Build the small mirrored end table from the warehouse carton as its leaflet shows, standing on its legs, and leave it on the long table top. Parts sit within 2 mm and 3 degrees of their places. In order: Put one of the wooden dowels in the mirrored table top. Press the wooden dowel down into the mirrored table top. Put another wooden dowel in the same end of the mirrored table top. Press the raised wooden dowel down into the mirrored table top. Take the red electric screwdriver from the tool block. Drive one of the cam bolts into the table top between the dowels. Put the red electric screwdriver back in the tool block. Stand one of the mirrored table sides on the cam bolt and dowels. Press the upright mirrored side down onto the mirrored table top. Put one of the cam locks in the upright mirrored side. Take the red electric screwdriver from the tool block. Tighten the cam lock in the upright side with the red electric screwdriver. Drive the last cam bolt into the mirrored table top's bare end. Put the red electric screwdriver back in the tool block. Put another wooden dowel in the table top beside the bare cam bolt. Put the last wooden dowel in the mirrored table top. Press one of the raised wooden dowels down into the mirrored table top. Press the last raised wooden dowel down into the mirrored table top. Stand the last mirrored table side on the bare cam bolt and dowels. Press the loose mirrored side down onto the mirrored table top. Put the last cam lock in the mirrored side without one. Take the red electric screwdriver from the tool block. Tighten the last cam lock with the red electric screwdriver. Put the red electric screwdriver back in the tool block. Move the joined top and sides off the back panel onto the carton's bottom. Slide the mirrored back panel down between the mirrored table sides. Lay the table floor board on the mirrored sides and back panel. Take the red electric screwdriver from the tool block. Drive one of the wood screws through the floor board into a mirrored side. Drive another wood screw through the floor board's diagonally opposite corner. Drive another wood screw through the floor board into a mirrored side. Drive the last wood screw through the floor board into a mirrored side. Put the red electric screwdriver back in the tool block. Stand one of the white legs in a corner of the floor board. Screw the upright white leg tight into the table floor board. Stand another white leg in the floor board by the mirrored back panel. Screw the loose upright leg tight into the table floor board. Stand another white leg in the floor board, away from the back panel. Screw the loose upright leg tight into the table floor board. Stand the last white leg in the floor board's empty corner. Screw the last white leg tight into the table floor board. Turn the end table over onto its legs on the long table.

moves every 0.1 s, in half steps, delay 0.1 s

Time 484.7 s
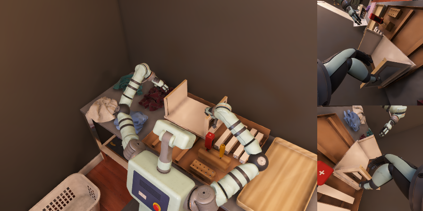C543 R551767504525593528435494576047t513510604i518569605m504570605e591759419 L481768573522594527415505553040t513487605i518435605m504435605e418770529

R524514588502482492500t501513498i500490499m500493499 L564528534512516499500
R522518582503484490500t500491501i500503500m500499500 L543534526509510500500
R520524563502488492500i500503500 L523528516
R515530541503494495500 L510520507
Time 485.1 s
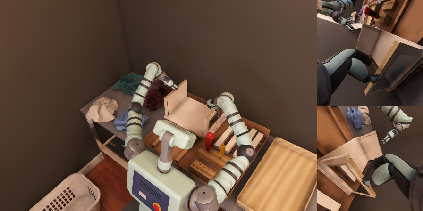C543 R558772526526591531424499565032t513519604i518562605m504565605e578763436 L496776581527591532423500564040t513487605i518435605m504435605e436772532

R512526521504498497500 L503508499
R508518506 L500500496
R504508500
hold
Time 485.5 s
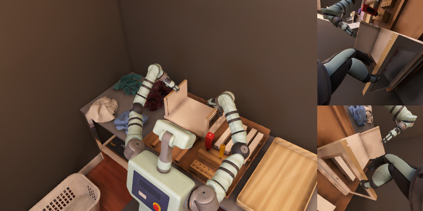C543 R560777531527591533423500564040t513513604i518566605m504566605e576766438 L497778582527590533423500564040t513487605i518435605m504435605e436773532

hold
hold
hold
R500496496
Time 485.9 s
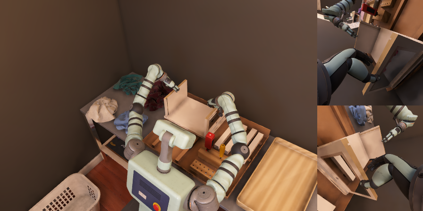C543 R560777531527591533423500564040t513513604i518566605m504566605e576766438 L497778582527590533423500564040t513487605i518435605m504435605e436773532

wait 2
R503506499 L504506502
R505518503500498500500 L506516505498500499500
R510530507 L510528507
R511536510 L511534510
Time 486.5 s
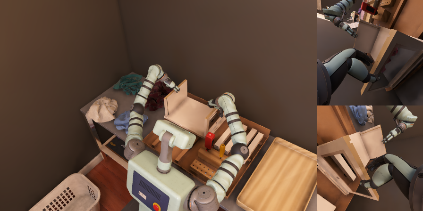C543 R561780532527591533422500563040t513513604i518566605m504566605e576767438 L498781584527591532423501564040t513487605i518435605m504435605e437774532

R509532509 L511530510
R509524504 L508524506
R504512500 L503512499
L500500496
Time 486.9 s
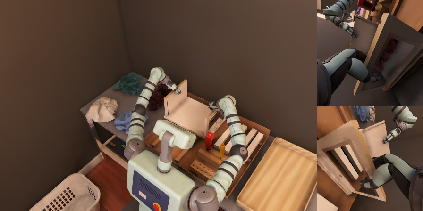C543 R563788535526591533422500563040t513513604i518566605m504566605e575771439 L500788586527591532423501564040t513487605i518435605m504435605e440777532

hold
L500496496
Rt500503500i500498500m500498500 Lt500497500i500503500m500503500
Rt500505500i500495500m500496500 Lt500495500i500505500m500505500
Rt500505500 Lt500495500i500505500m500505500
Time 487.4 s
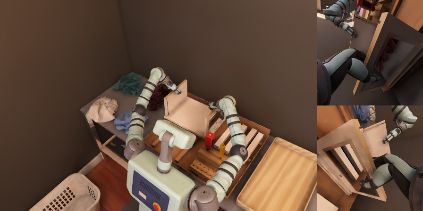C543 R563788535527591533422500563040t513513604i518566605m504565605e575772439 L500788586527591532423501564039t513486605i518435605m504435605e440777532

Rt500504500i500496500m500496500 Lt500495500i500505500m500505500
Rt500504500i500496500m500496500 Lt500495500i500505500m500505500
Ri500496500m500496500 Lt500495500i500505500m500505500
Rt499503500i500496500m500496500 Lt500495500i500505500m500505500
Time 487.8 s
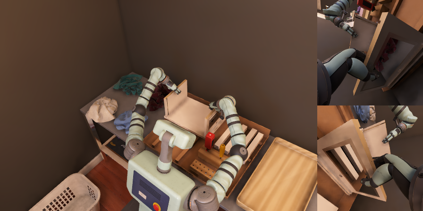C543 R563788535527591533422500563029t513519604i518560605m504560605e575772439 L500788586527591532423501564026t513481605i518442605m504442605e440777532

Rt499503500i500496500m500496500 Lt500495500i500505500m500505500
Rt500504500i500496500m500496500 Lt500495500i500505500m500505500
Rt500504500i500496500m500496500 Lt500495500i500505500m500505500
Rt500504500i500496500m500496500 Li500506500m500505500
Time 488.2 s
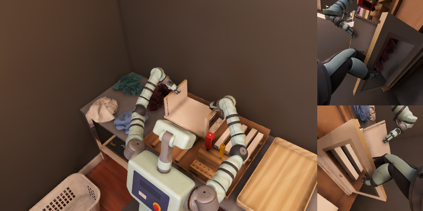C543 R563788535527591533422500563021t513522604i518555605m504556605e575772439 L500788586527591532423501564015t513475605i518447605m504447605e440777532

Rt500504500i500496500m500496500 Lt501489496i500507497m500504498
Rt500504500i500496500m500496500 Lt503468484i499520490m500510494
Rt500500499i500499500m500501500 Lt507455468i498530481m501516490
Rt502520492i499488495m500494497 Lt508453463i499533478m501518489
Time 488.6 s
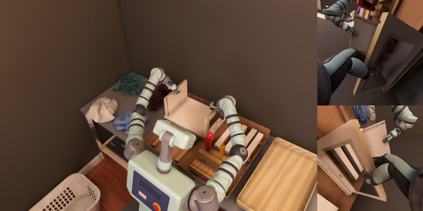C543 R563788535526591533422500563014t513525605i518552605m504552605e575772439 L500788586527591532423500564011t513473604i517450605m503449605e440777532

Rt505538478i499476487m500488493 Lt509454464m500519489
R500496496t508547465i498468479m501483490
Rt508545466m501484491
Rm503483492 Lm501519490
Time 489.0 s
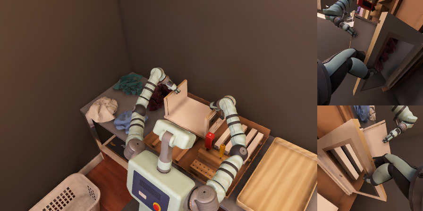C543 R563788535526591533422500563009t513528603i517550605m502550604e576772439 L500788586527591532423501564009t513471604i517450605m503450605e440777532

hold
hold
R500488496 L500488496
R500480496 L501480494
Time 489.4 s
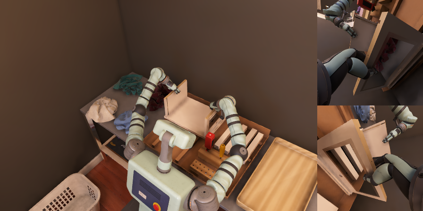C543 R563788535526591533422500563009t512528603i518549604m500550604e575772439 L500788586527591532423501564009t513471604i517450605m505450605e440777532

R498472495 L499472493
R495468491m505483490 L496468489
R495474488 L495474487
R495478488 L497478487
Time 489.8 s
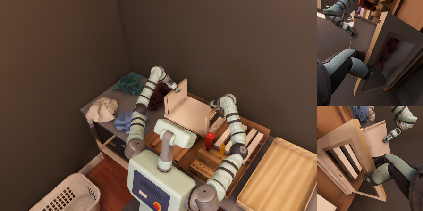C543 R563785536526591533422500563009t513528603i518550605m501550604e575769439 L501785587527591532423501564009t514471604i518450605m505450605e440775532

hold
hold
hold
hold
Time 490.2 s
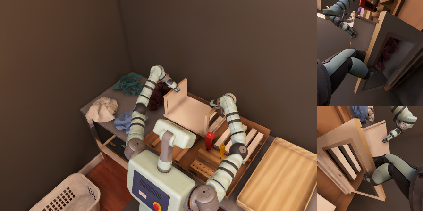C543 R563784535526591533422500563009t513528603i518550605m502550604e575769439 L500784587527591532423501564009t514471604i518450605m505450605e441774532

hold
R490484488 L491482487
R482480482500500500500 L483478480
R465476467 L468474466
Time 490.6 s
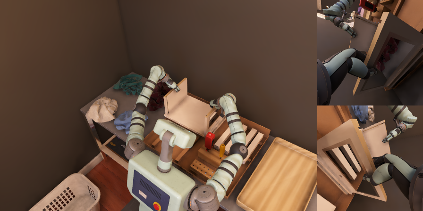C543 R563783535526591533422500563009t513528603i518549605m502550604e575769439 L500784586527591532423501564009t514471604i518450605m505450605e440774532

R451476451500502500500 L453476450
R436478435 L440478437
R428484424 L432484426
R427488422 L427486422
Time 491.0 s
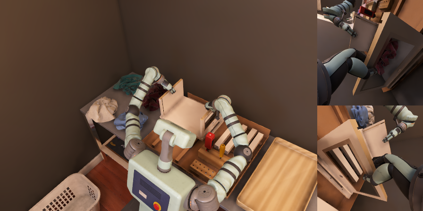C543 R553781526527591533423500564009t513528603i518549604m502550604e580769435 L491781578527590533423500563009t514472604i518450605m505450605e425778531

R427488422499502502500 L428488420
R429490422 L432490422497502501500
R434490422 L434492422e420502458
R435492423t506545466i498469480 L438494422
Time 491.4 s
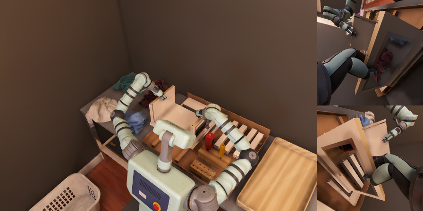C543 R538780510527590533423500564009t513528604i518549604m502550604e585767429 L476780562527590533423500564009t514472604i518450605m505450605e402778523

R437494424 L441496421
R439496425 L441496421
R439494425 L443496422
R443498430 L446498429
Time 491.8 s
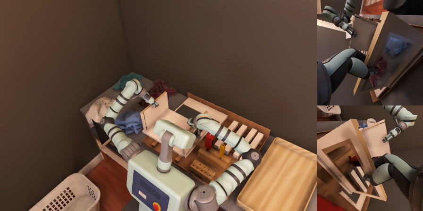C543 R524781495527591533423500564009t512528603i518549604m502550604e587762425 L462781546528590533423500564009t514472604i518450605m505450605e388783513

R452504440 L455504438
R466516456 L469516455
R478524471 L483524471
R489530486 L493528483
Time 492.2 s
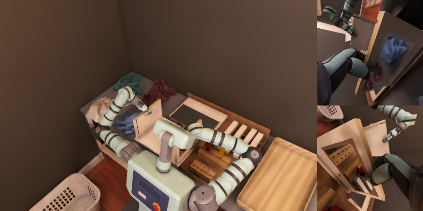C543 R514785482527591533423500564009t513528604i518549604m502550604e586759425 L452785533527590533423500564009t514472604i518451605m505450605e381794505

R493530492 L496528489e504538493
R495522493 L498522490500500500500e504532496
R496514494 L498514490
R496506494500500500500 L499504493
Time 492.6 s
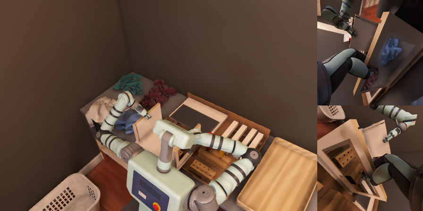C543 R513792481527591532423500564009t512528604i518549604m502550604e587763426 L451792533527591532423500564009t514472604i518451605m505450605e381800504

R496498496 L499496493
R497496496 L500496496
L500496496t507453464i498531480m500519489
hold
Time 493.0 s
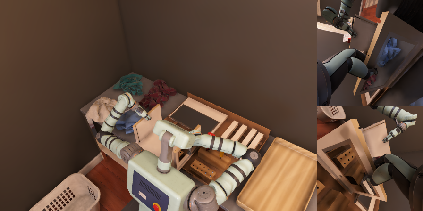C543 R513793480527591532423500564009t512528604i517549604m502550604e587764426 L451793532527591532424500564009t514472604i518451605m505450605e381801503

hold
hold
R498500499t502527488i499483492m502491496 L501500498t503472487i499518492m501510495
Rt500499500i500499500m500499500 Lt501500500i500501500m501500500
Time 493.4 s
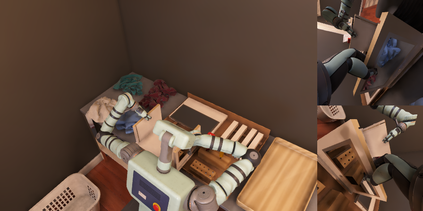C543 R513793480527591532423500564009t512528604i517549604m502549604e587764426 L451794532527591532424500564009t513472604i518451605m502450605e381801503

Ri500501500m500501500 Lt500501500i500499500m501499500
Rt500499500i499502500m499502500 Lt501501500i501498500m500498500
R501500498t500500499i500502500m500503500 Lt501500499i501498500m500498500
Rt500499499i500503500m500503500 Lt501501499i500497500m500497500
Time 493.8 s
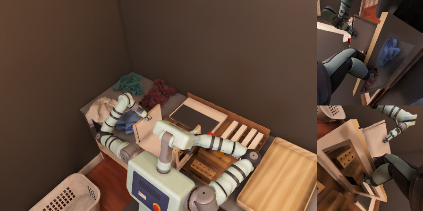C543 R512794480527591532423500564015t512524604i518551605m502551604e587765427 L451794532527591532423500564014t513476605i517449605m503449605e381802503

Rt500493499i500509500m500509500 Lt500507499i500491500m500492500
Rt501486500i500515500m501514500 Lt500513500i500486500m500487500
Rt501489501i500512501m501511501
Rt500494501 Lt500506500i500494500m501493500
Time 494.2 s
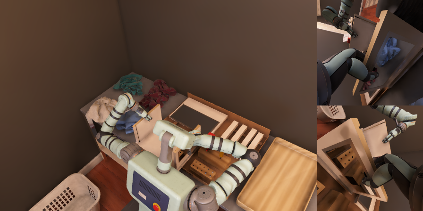C543 R512794480527591532423500564029t512518603i518559605m502559604e587765427 L451794532527591532423500564028t513481604i518441605m503441605e381802503

Rt500499501m501502501
Rt500501500
hold
Rt500501500
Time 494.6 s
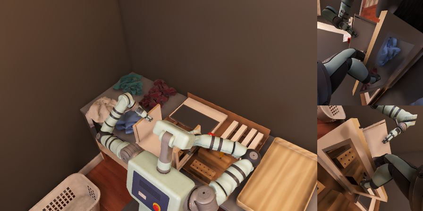C543 R512794480527591532423500564041t513512604i518566606m503566606e587765427 L451794532527591532423500564040t513487604i518435605m504434605e381802503

Lt500500501
hold
hold
hold
hold
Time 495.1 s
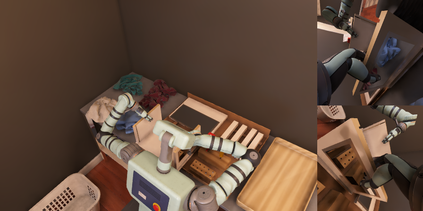C543 R512794480527591532423500564040t513513604i518566606m503566606e587765427 L451794532527591532423500564040t513487605i518435605m504434605e381802503

hold
L500494496
R500486496e499480493 L500486496e491476496
R498470495501500498500e495452482 L498472495e479450488
R496456494e492438476 L496456494503500499500e479432483
R496448494503500499500e491434473 L496446494e480422486
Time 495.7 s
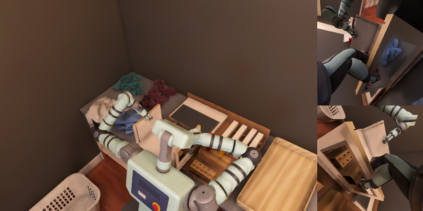C543 R512790480527591532423500564040t513513604i518566606m503566606e586759425 L451790532527591532423500564040t513487605i518435605m504434605e378796502

R498444495e491436473 L498444495e485422490
R501448498e491444478 L501448498e488430492
R503456499e490450479 L501454498e490438493
R503462499e491456482 L501460498e492446494
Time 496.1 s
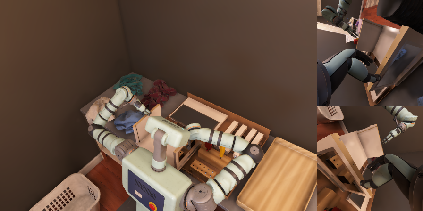C543 R512778480528590533423500564040t513513604i518566606m503566606e584744419 L451778531528590533423500564040t513487605i518435605m504434605e375779499

R501464498e492460485 L501464498e494452495
R500464496e492462485 L499462497e494452495
R502460496e492460485 L500460496e494448495
R501462498e491460487 L502462496e496450496
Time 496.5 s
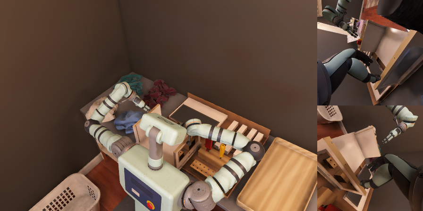C543 R512770480528590533423500564040t513513604i518566606m503566606e582734415 L451770532528590533423500564040t513487605i518435605m504434605e373768497

R501464498499500502500e491460487 L501462498e497450496
R503466499e491460487 L500464500500500500500e496446496
R503474499e492466489 L501474498e496454496
Re496482496 Le499474497
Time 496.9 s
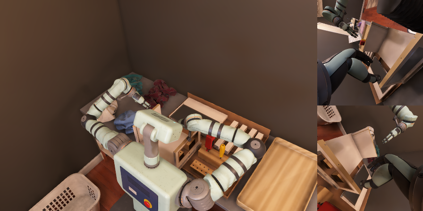C543 R512763480527591532423500564040t513513604i518566606m503566606e580723411 L451763532527590533423500564040t513487605i518435605m504434605e371754495

R501496498 L501494498500500500500
hold
R501496498500500500500
hold
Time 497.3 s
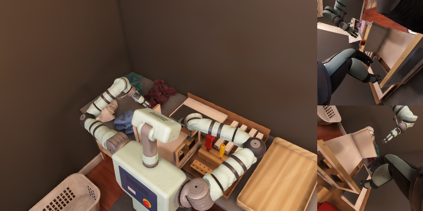C543 R512763481527591532423500564040t513513604i518566606m503566606e580722411 L451763532527591532423500564040t513487605i518435605m504434605e371753495

L500494496
R498494495500500500500 B497496507
B491487522
B484476539
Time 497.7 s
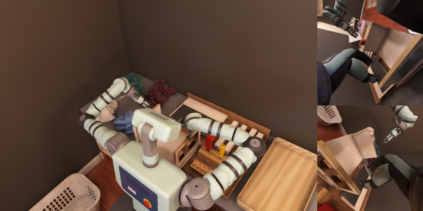C543 R510763480526591532422500562040t513513604i518566606m503566606e580722411 L448764530526591533422501562040t513487605i518435605m504434605e369753490

R503492486 B478467552
B476464558
B478466555
B482472545
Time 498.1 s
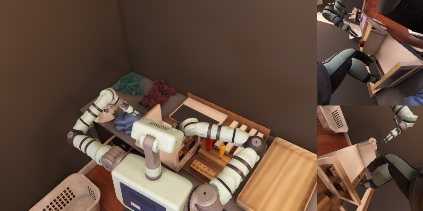C543 R503762469521591537413500550040t513513604i518566606m503566606e581722413 L433762509521590537413500550040t513487605i518435605m504434605e362753464

B488482529
B495493512
hold
hold
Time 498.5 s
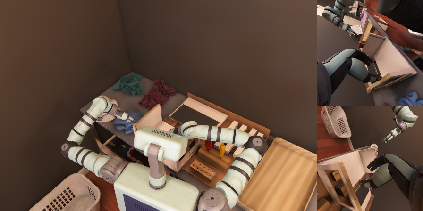C543 R500763465518591538410500544040t513513604i518566606m503566606e581722415 L428763500518591538410500544040t513487605i518435605m504434605e359753445

hold
hold
hold
hold
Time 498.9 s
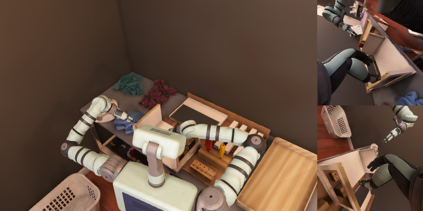C543 R499762465518591538410500544040t513513604i518566606m503566606e581722415 L427763501519590538410500544040t513487605i518435605m504434605e358753445

hold
hold
hold
hold
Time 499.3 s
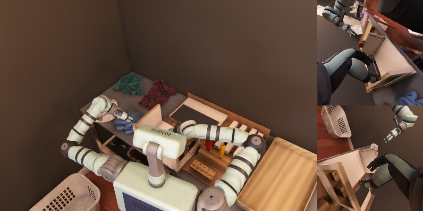C543 R499763466518591537410500544040t513513604i518566606m503566606e581722415 L427763501519591538410500544040t513487605i518435605m504434605e358753445

hold
hold
hold
hold
R511490487498508504500 L513504502497494496500t500496500i500503500m500504500
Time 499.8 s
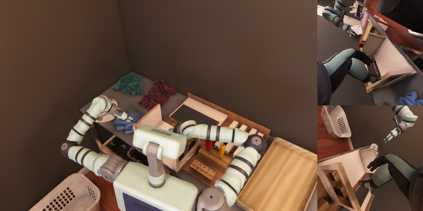C543 R499762466518591538410500544040t513513604i518566606m503566606e581722415 L427763501519591538410500544040t513487605i518435605m504434605e358753446

R525478477495516506500 L528514507495486491500t500494500i500505500m500505500
R543464463490528511500 L548524515495474484500m500505500
R558454451488540516500 L564536523491464478500t500494499i500503500m500502500
R568446444484546519500 L575542528489458472500t501478494i500514497m500508498
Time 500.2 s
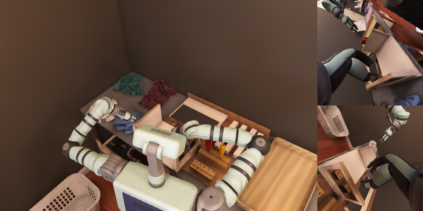C543 R504758461518593531416498555040t513513604i518566606m503566606e585718409 L433767503520591537406508533031t513483605i518439605m504439605e360756447

R571444442484548519500 L581546531490454471500t500494499i500503500m500502500
R570442439484548519500 L583548530490454471500t499504501i500498501m500499500
R572444440481550520500 L583548530490454471500m500497501e541572516
R570446441481548520500 L583546530491454469500e553582515
